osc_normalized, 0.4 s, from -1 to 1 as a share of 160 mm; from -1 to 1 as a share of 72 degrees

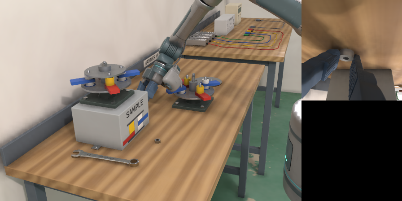R 699 -59 21, 28 61 -74, -85 51 10, 23. Camera 174 982 530, 39 -84 -39, -91 -40 -4

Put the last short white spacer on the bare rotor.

[-0.053, -0.028, 0.203, 0.002, -0.003, -0.024, 0.71]
